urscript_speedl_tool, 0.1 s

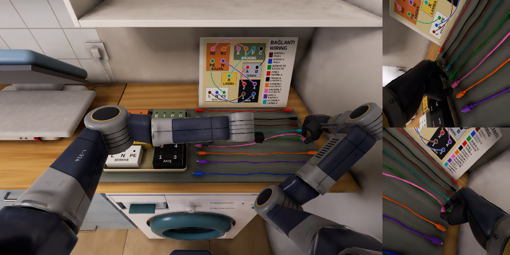R 418 495 388, 9 100 0, -1 0 100, 1, tips 16 36 125, 16 58 126, 7 45 63, -10 43 56, -22 42 51. L 44 500 387, -40 91 0, 0 0 -100, 10, tips 15 -29 125, 15 -65 125, 6 -44 74, -10 -40 66, -22 -39 60. Base. Head 0 48. Camera 1455, 0 75 67, 100 0 0

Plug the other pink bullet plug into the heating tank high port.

speedl(in_tool([0.000, 0.000, 0.000, 0.00, 0.00, 0.00]), a=5) # right
rq_move(255) # right
set_thumb([0.000, 0.000, 0.000]) # right
set_index([0.000, 0.000, 0.000]) # right
set_middle([0.000, 0.000, 0.000]) # right
set_ring([0.000, 0.000, 0.000]) # right
set_little([0.000, 0.000, 0.000]) # right
speedl(in_tool([0.017, -0.001, 0.043, 0.00, -0.58, 0.09]), a=5) # left
rq_move(244) # left
set_thumb([0.000, 0.046, 0.010]) # left
set_index([0.000, -0.029, 0.010]) # left
set_middle([0.000, 0.000, 0.000]) # left
set_ring([0.000, 0.000, 0.000]) # left
set_little([0.000, 0.000, 0.010]) # left
set_base([0.000, 0.000, 0.00])
set_head([0.00, 0.00])
